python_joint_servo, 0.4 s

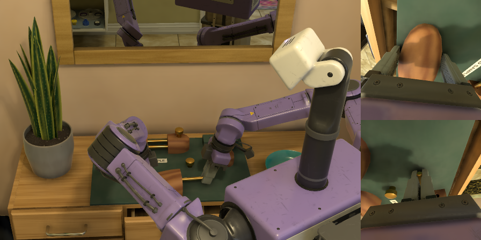R joints 91 39 74 103 70 67 160, 505 -72 26, 12 27 -95, -91 42 0, 9. L joints 110 16 41 75 -20 -64 -67, 562 94 25, -10 -23 -97, 92 -40 0, 85. Torso joints 722. Base. Camera -552 724 1173, 68 -45 -58, -53 -85 3
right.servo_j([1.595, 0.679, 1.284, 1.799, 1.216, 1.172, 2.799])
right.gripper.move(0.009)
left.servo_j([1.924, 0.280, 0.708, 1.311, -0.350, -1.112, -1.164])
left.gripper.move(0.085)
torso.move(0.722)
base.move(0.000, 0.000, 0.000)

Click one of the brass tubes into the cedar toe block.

right.servo_j([1.594, 0.675, 1.286, 1.798, 1.214, 1.169, 2.802])
right.gripper.move(0.000)
left.servo_j([1.919, 0.276, 0.715, 1.310, -0.343, -1.115, -1.168])
left.gripper.move(0.075)
